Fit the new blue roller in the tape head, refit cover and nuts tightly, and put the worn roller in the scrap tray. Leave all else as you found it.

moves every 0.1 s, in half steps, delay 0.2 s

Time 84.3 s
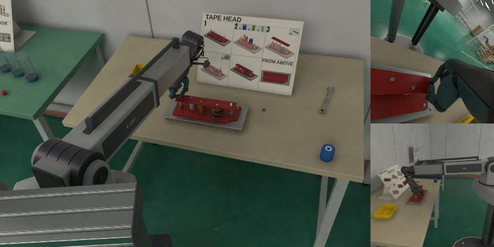C545 R472739533503600507425507435000t518536605i519557603m507533570r492529564l483531557e479685528

R500502503499510501500r499500500l500500501
R501498501497522503500t500498500l501500500
R501494501497538503500t500498500i500502501l501500500
R503492503496568504500t500497500i499504501m500500503r500500503l501500502
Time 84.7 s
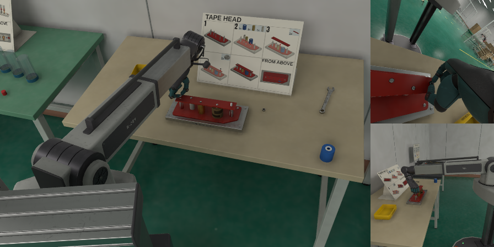C545 R472739533503600506421506439000t518536604i519558603m507533570r492529564l482531557e479685528

R504494501493596507500t500496500i499506502m500500506l500500506
R506496500493610507500m500501505r500502509l500500505
R503498500496612504500m499502510l500501508
R501500499499612501500m499502507r500501506l500501505
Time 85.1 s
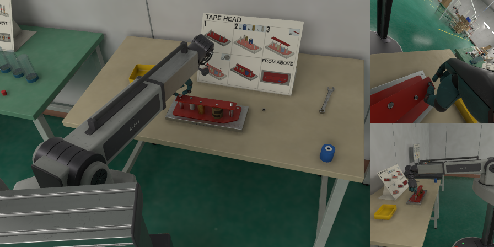C545 R473738533501600501401501490001t518532604i518563604m507533574r492529568l482530560e486685520

R501500499500612500500m500502506r500501505l500502507
R501500499501614499500m500501503l500501502
R501500499501614499500m500501503l500501502
R500500497501612499500m500501503r500501501l500501502
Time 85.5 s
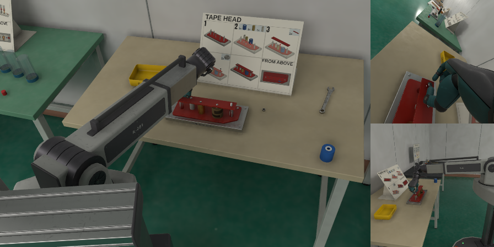C545 R474738533500600499425501566004t518531604i518565605m507535582r492531576l482532567e485685500

R501500496500612497500m500501503l500500503
R501502496500610497500
R499500496501604496500l500500501
R497500497500600494500m500500501
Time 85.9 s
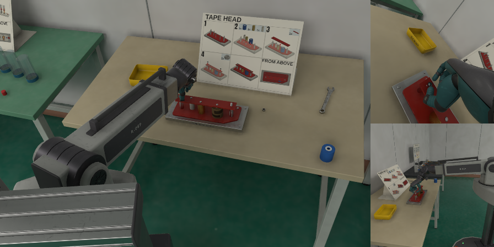C545 R474738532498600498498502600005t518531604i518565605m507536585r492532578l482532570e469684485

R497500500499598496500
R497500500499602496500
R497500500499608496500
R496500501499612496500
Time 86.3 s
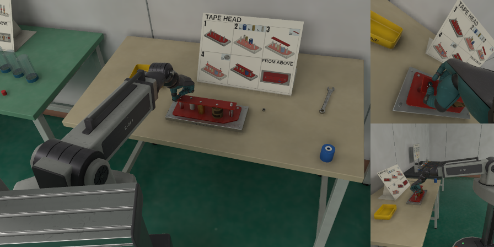C545 R473738531498600500566502575005t518531604i518565605m507536587r492532578l482532570e452684484

R497500503496612496500
R497500503496612496500
R496500504497614497500
R496500504496612499500
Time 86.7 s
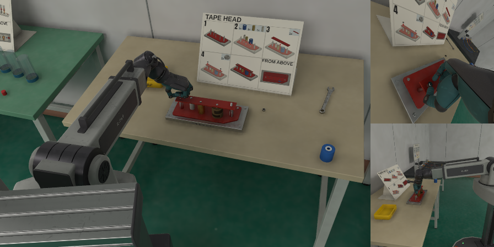C545 R473738531499600501600501503005t518531604i518565605m507536587r492532578l482532570e441684499

R497504506497612500500
R499506504500612500500
R499508504504614499500
R500506503506592500500
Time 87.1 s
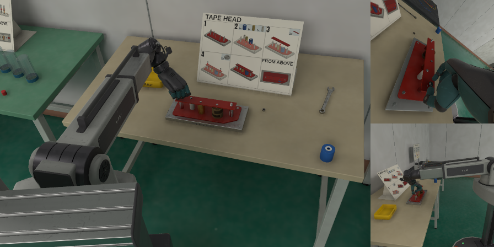C545 R472739532500600503570502429005t518531604i518565605m507536587r492532578l482532570e443685521

R500502503501554501500
R500500500500526503500
hold
hold
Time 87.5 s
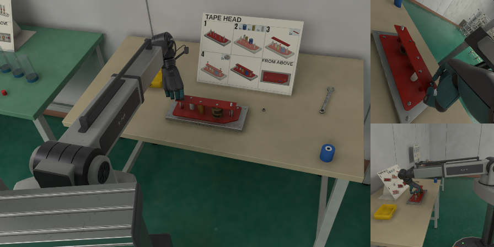C545 R472740532502600506522505403005t518531604i518565605m507536587r492532578l482532570e453686531

R501502501500500500500
hold
hold
hold
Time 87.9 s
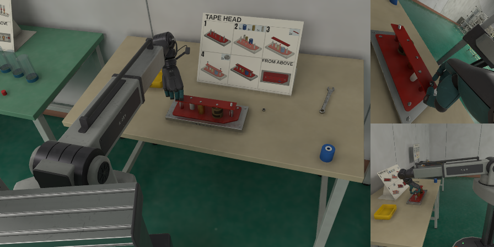C545 R472740532502600506519505402005t518531604i518565605m507536587r492532578l482532570e455686532

hold
hold
R500500500
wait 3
R500500500500512500500t500504499i500497499
R500498500503522500500t500505499i501495499
R501498501503516500500
Rt500503500i501496499
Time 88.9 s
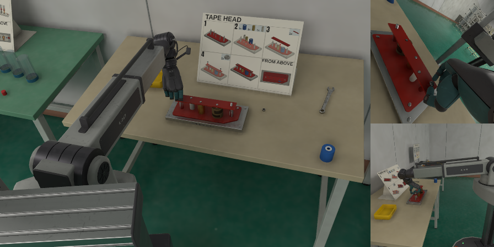C545 R472740532503600506514506401003t518532604i518563605m507536587r492532578l482532570e455686532

Rt500497500i500496499
Ri500496499
R500500500499498501500t500498500i499500500
R501502501499494501500t500503499i500499499m500500499r500499499l501500500
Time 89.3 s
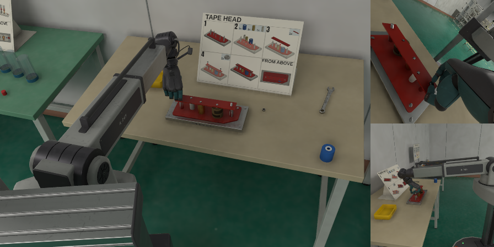C545 R472740532503600507509507401000t518534604i519558603m507536587r492532578l482532570e457686532

R501502501497480500500t500505498i500498498m500499496r500499496l501499497
R501500501496462499500m500498496l501499496
R500500500493430499500t500504499i500496499m500498496r500499496l501499496
R501502499492400500500t500504498i501496499m500498496r500499496l501500497
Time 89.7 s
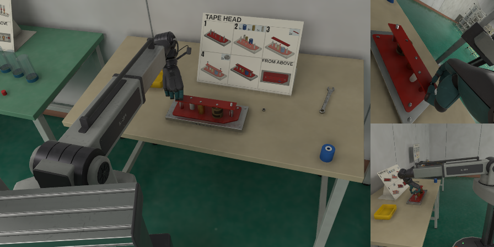C545 R472740532502600505524505403000t518535604i519557602m507535584r492531575l482531568e454686532

R501502499493386501500t500504498m500498496r500499496l501500496
R503504497496382501500t500505497i501495498m500499496r500499496l501500496
R503504497500382500500t500505496i501494497m500499496r500499496l501500496
R504504499501382499500m500499496r500499496l501500496
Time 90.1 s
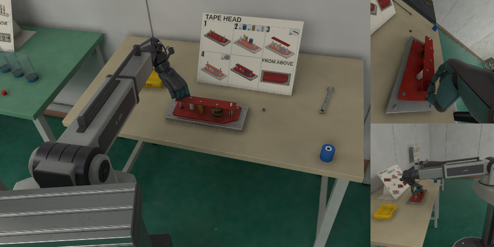C545 R472739532499600501580501440000t518536604i520557603m507533580r492530572l483531564e444686523

R504504499501382499500m500499496r500499496
R504504499501382501500m500499496r500499496l501500497
R503504500501386501500
R504504501504392501500m500500497r499500497
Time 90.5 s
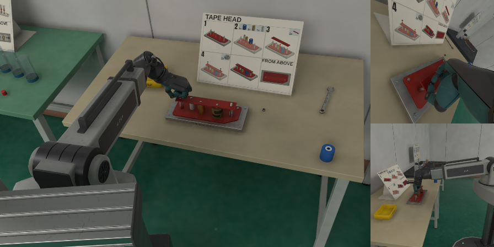C545 R473739531500600499597501522000t518536604i520557603m507532575r492529567l483531559e440686501

R504504501504396501500
R503504503503400500500
R501504504501400501500m500501498r500501498
R501504504503396503500
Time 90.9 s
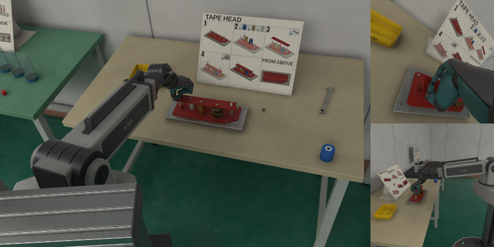C545 R473739531500600499552501585000t518536604i520558603m507532572r492528565l483531557e451685485

R501504504503392503500
R499502504503388503500
R499502504501384504500
R497502506500382503500
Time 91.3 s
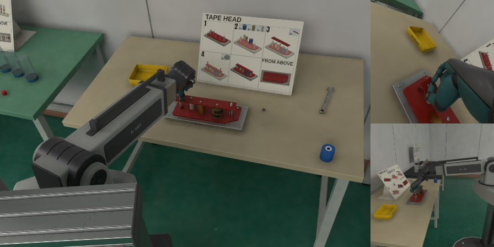C545 R474739532501600499478501598000t518536604i519558603m507533570r492529564l483531557e468685484

R497502503501382501500
R497502503500380503500
R497502503500380503500
R496502501504382499500
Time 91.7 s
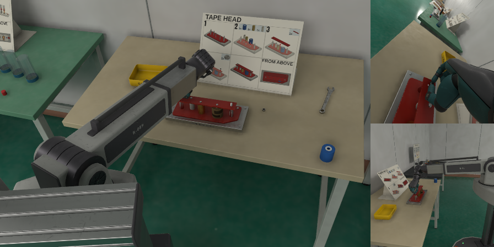C545 R473739533501600501412501547000t518537604i519558603m507533570r492529564l483531557e484686499

R496502501506396497500
R499502501503434497500
R499502501499470499500
R500502500499490499500
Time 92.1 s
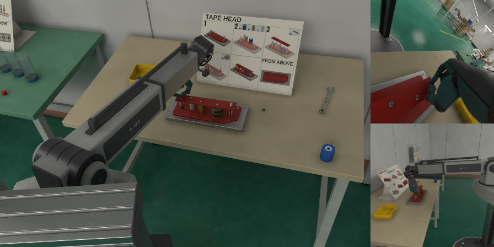C545 R473739533501600504405502470000t518536604i520558603m507533570r492529564l483531557e486686520

hold
R500502500500500500500
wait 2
Rt500505496i500494498
R500500500
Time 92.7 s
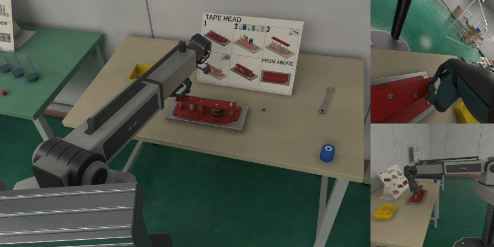C545 R473739533502600504407503463000t518536604i520558603m507533570r492529564l483531557e484686523

R499498501
R499496501
R500494500
R500492500i501495497
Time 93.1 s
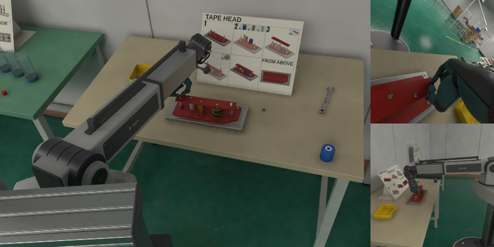C545 R473739533502600504407503463000t518536604i519558604m507533570r492529564l483531557e484685523

R499492501
R500492503
R500490503t500504497i501494496
R501486501t500503498i501495497
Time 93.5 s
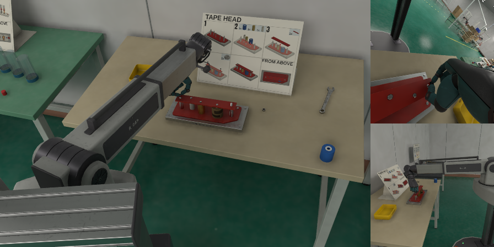C545 R473738533502600504407503463000t518537604i519558605m507533570r492529564l483531557e484684522

R499478501500508500500t500501499i501496498m500500501l500500501
R493470504499518501500t500500499i501497498m500500504r499500501l500500503
R477472514499538501500m500500505r499501502l500500505
R463480525497558500500m500501505r499501503
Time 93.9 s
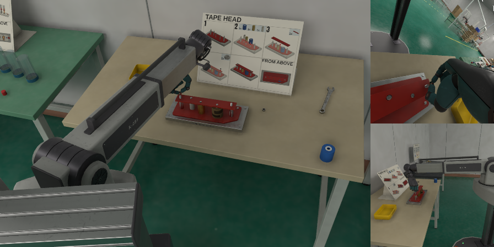C545 R473734533502600504406503465000t518537604i519558604m507533570r492529564l483531557e484681522

R453490529497572500500i500497498m500501504l501500504
R452498531499580501500t500502498i500496498m500500502l501500502
R454500528501582501500m500500499r500500498l501500500
R457500528501582501500t500503498i501495498m500500497r500500496l501500499
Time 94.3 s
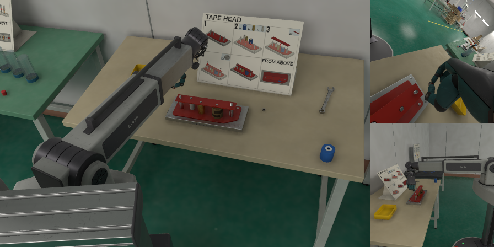C545 R466730537503600501400503503000t518536604i519558604m507533576r492530568l482531561e481678517

R459504526501582501500t500503498i501494497m500499496l501500498
R459508526501582501500t500504497i501494496m500499496r500500496l501500498
R462516524501584501500r500499496l501500498
R467528521501584501500m500500498
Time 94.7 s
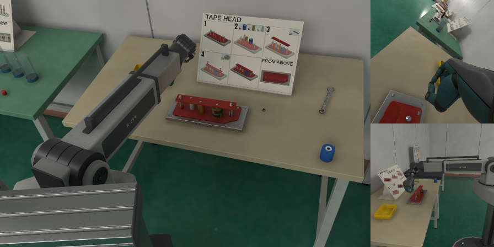C545 R457730543502600499419502559000t518536604i519558604m507533574r492530567l483531560e469678508

R477540514501582501500
R486550508501582499500
R493562504501582499500
R497568503501576499500
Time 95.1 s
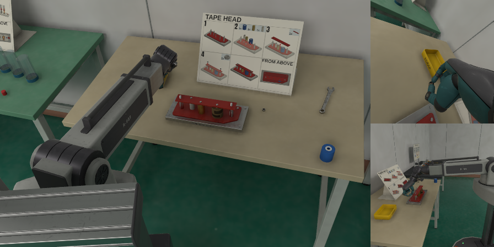C545 R450735547500600498467501594000t518537604i519558604m507532571r492529564l483531557e454682500

R499572501501552499500
R499570501503528497500
R500560500
R500548500
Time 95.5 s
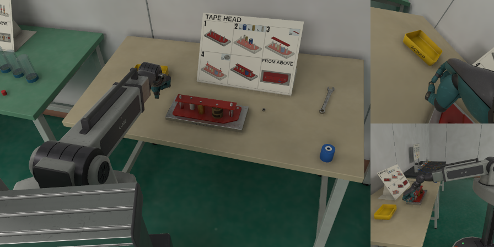C545 R449749548499600499517501598000t518537604i519558604m507533571r492529564l483531557e442693497

R500532500
R501520501
hold
R500504500
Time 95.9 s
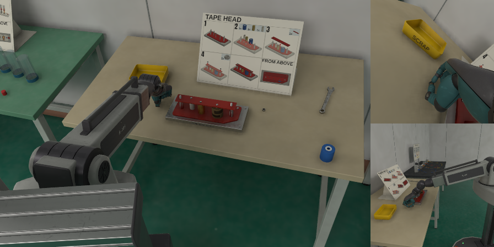C545 R449759548500600500522500598000t518537604i519558604m507533571r492529564l483531557e440702497

hold
hold
Rt500502499i501495498m500500499
R501502501t500501499i500498499r500500499l501500500
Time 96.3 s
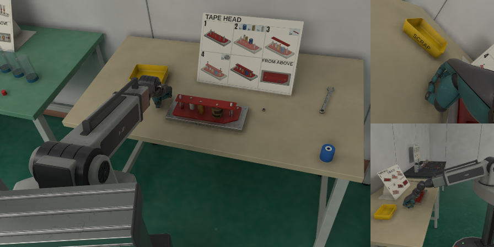C545 R449760548500600500522500598000t518537604i519558604m507533571r492529564l483531557e440703497

Rt500499500i500501500m500500501r500499500l501500500
Rm500500501r499500500l500500501
Rt500498500i500502500r499500500l500500501
Rr500501500
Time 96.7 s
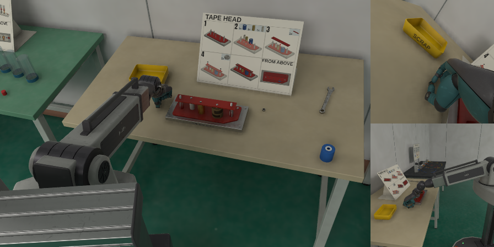C545 R449760548500600500522500598000t518536604i519558603m507532571r492528564l483530557e440703497

Rt500496500i499504501
Rt500494501i499507502m500501503r500500503l500500502
Rm500499507r499501507l500501505
Rt499497500m499502510r499501506l500501510
Rm499503509l500501506
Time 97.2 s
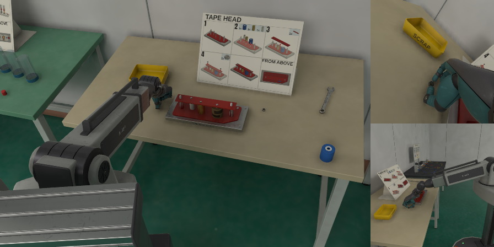C545 R449761548500600500522500598003t518531604i518564605m507533573r492529566l482530558e440703497

Rm499503508r500501507l500502505
R501498501m500501503r500500505l500502504
R501484501m500501503r500501503l500501503
R500466500m500501503r500501502l500500504
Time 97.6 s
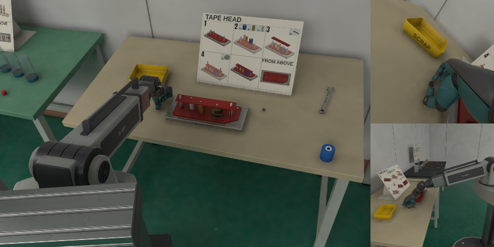C545 R449761548500600500522500598007t517529604i518566605m506535584r491530575l482532566e440703497

R500444500
R500424503l500500501
R500410503l500500501
R501404501
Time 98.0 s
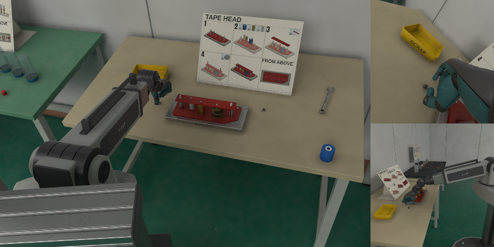C545 R449751548500600500522500598007t517529604i518566605m506536586r491531578l482532570e440697496

R501414501
R500432503
R500462503
hold
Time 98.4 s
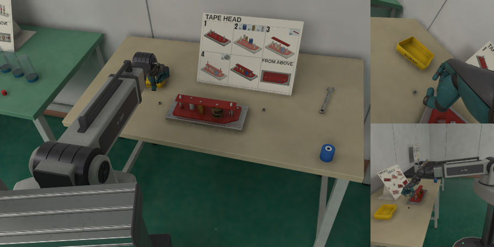C545 R449732548500600500522500598007t517529604i518566605m506536587r491531578l482532570e440682496

R501500501
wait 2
Rt501497504i499504505m500502504
Rt501489511i498516513m499511518
Rt501475516i500528514m498538533
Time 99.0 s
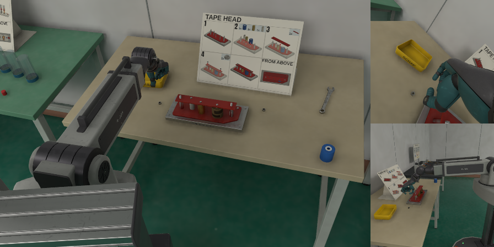C545 R449729548500600500522500598007t517529604i518566605m506536587r491531578l482532570e440677496

Rt497467514i505529509m500557532
Rt498473507i504519501m501552519
Rt500484502i505510499m501535504
Rt501493500m501517499
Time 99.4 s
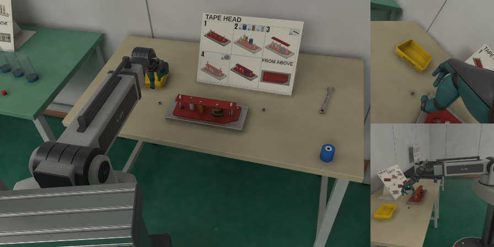C545 R449729548500600500522500598059t518506620i518593621m505568619r491531578l482532570e440677496

Rt499497500
R503500500t498501499i501499500m500499499
R518500493t498505500i501495502m500493500
R540500484499502501500t499509500i500492502m500490500
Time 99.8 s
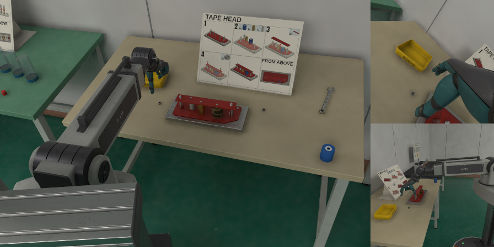C545 R449729548500600500522500598093t517490622i523603619m506604623r491531578l482532570e440677496

R561502474499504501500t499510500i500492502m500489500
R574502467500504500500t500511500i500492502m500489500
R585500461500506500500t500511500i500493502m500489500
R591500459500506500500t500511500i500491501m500490500
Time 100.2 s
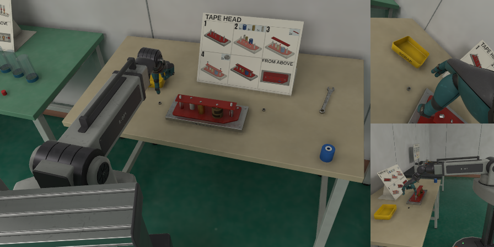C545 R456729544499600500523500597082t515498622i524596621m506594623r491531578l482532570e446677493

R595500457499506499500t500509500m500495500
R595500457499506499500t500507500i500495500m500496500
R595500457499506499500i500495500
R590504460499506499500t500499500
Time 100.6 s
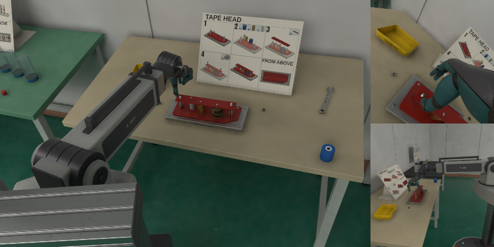C545 R475729535499600500527500596058t515511622i524585623m506582623r491531578l482532570e460677485

R574520467500506500500t500499500
R554538475t500498500m500499500
R530544488t500505499i500497500m500497499r500500498l501500499
R511538497t500502500i500499500m501500500r500500499l501500501
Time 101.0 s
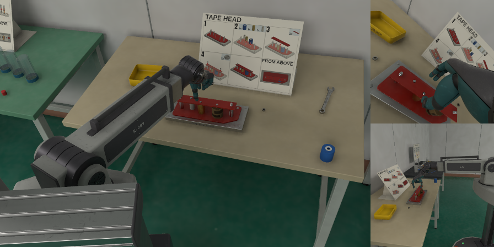C545 R494731526499600500531500595053t515513622i524581623m506580623r491531578l482532570e475679478

R501524501m500501500
R499512501i500501500
hold
hold
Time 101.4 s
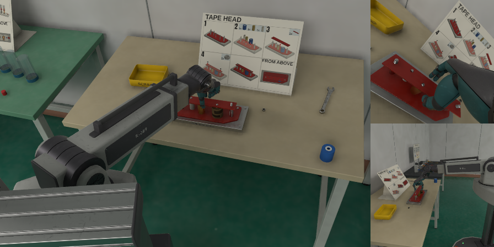C545 R498739524499600500532500595049t515515622i524579623m507579623r491531578l482532570e478685477

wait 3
Rt500503500i500497500m500496500
R500500503t500505500i500495500m500495500
R503500503500500497500m500495500
Ri500495500m500495500
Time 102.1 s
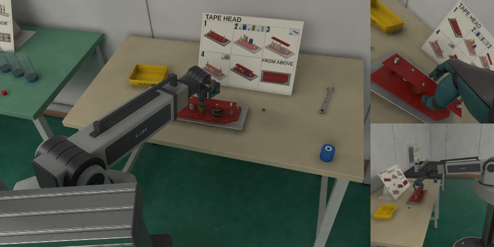C545 R498739524499600500532500595049t515516622i524580623m506579623r491531578l482532571e478685477

Ri500495500m500495500
R499500501t500496500i500494500m500495500
Ri500494500m500498500
Rt500506498i500497499m500497499
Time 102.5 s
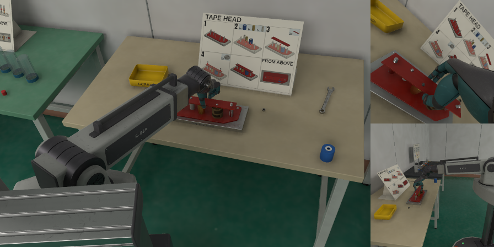C545 R498739524500600500532500595039t515519623i524573623m506573623r491531578l482532571e478685477

Rt501518496i499493499m500493498r500499496l501500498
Rt502526493i499489497m500489496l501499496
Rt502525493i499487498m500488496r500499496l502499496
Rt502525493i499486497m500487496r500499496l502499496
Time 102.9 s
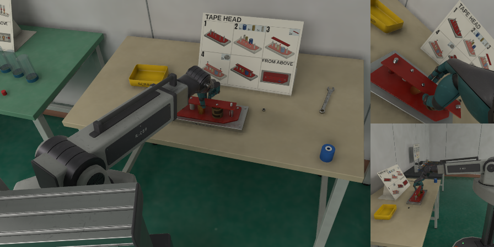C545 R498739524500600500532500595036t515520622i524571623m506571623r492531578l482532570e478685477

Rr500499496l502500496
Rr500499496l501499496
Ri498487497r500499496l501499496
Rr500499496l500500496
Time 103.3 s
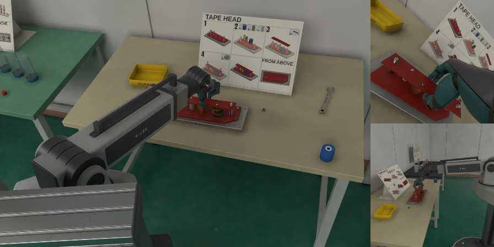C545 R498739524500600500532500595035t515521622i524570623m507570623r492530573l483531564e478685477

hold
R499498501r500499496
R499494501r500499496l500501498
R500488503
R500482503
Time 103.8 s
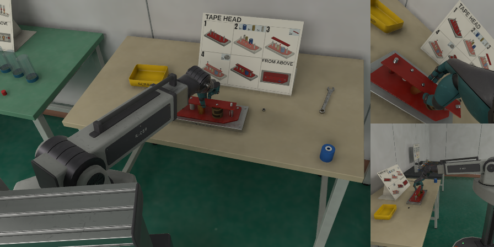C545 R498739524500600500532500595035t515521622i524570623m507570623r492528568l483530559e478685477

R500478500r500501497
R500474500
R506468500
R513464499
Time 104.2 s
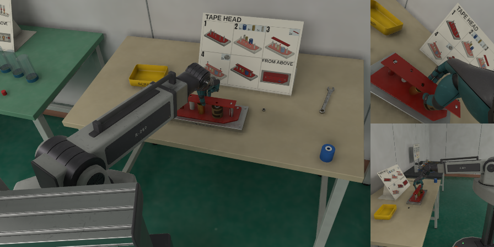C545 R498735524500600500532500595035t515521622i524570623m507570623r492528565l483531557e477683477

R531470492
R551480486500498503500
R571490481
R584496477500500503500
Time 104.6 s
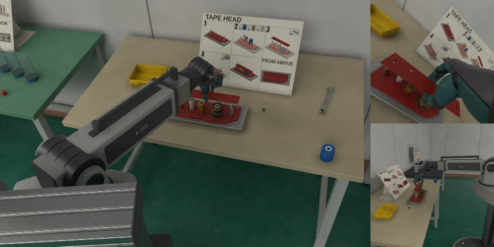C545 R503729522500600500531500595035t515521622i524570623m507570623r492529564l483531557e480678476

R591498476
R592498474501502501500
R595498474501502501500
R594498473500500503500
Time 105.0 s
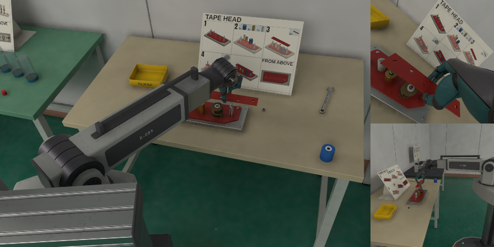C545 R521729517498600500531500595035t515521622i524570623m507570623r492529564l483531557e496677473

R594498476500500503500t503525492m499487495l501500500
R592498474
R592498474501500501500
R589500474
